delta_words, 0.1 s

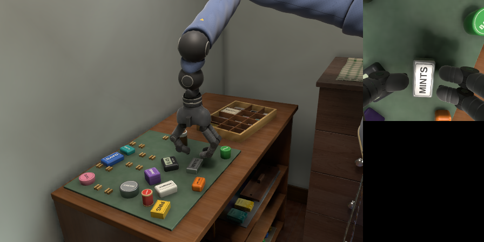R 13 541 951, 0 100 0, 93 0 -36, 38, tips 0 -31 159, 15 29 160, -15 29 160. Camera 597, -3 40 91, 100 7 0

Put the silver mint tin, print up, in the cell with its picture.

R down 5t500500500i500500500m500500500
